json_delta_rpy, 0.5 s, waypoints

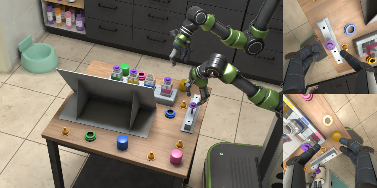R 489 -76 180, 1 0 -100, -72 -70 -1, 47, tips 0 -32 146, 12 31 147, -12 31 146. L 411 133 143, 0 0 -100, 75 -67 0, 50, tips 0 34 146, 12 -33 147, -12 -32 147. Base. Camera 578 1404 1299, 4 -74 -68, -99 -10 4

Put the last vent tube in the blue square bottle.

{"right": {"position": {"x": -45.5, "y": -4.7, "z": -18.6}, "rotation": {"roll": 0.0, "pitch": 0.6, "yaw": 2.4}, "thumb": {"thumb_x": 0.0, "thumb_y": -0.1, "thumb_z": 0.0}, "index": {"index_x": 0.0, "index_y": 0.1, "index_z": -0.1}, "middle": {"middle_x": 0.0, "middle_y": 0.2, "middle_z": 0.0}}, "left": {"position": {"x": 0.5, "y": -0.1, "z": -0.1}, "thumb": {"thumb_x": 0.0, "thumb_y": 0.3, "thumb_z": 0.0}, "index": {"index_x": 0.0, "index_y": -0.1, "index_z": 0.1}, "middle": {"middle_x": 0.0, "middle_y": 0.0, "middle_z": -0.1}}, "base": {"forward": 0.0, "left": -0.1, "turn_left": 0.0}}
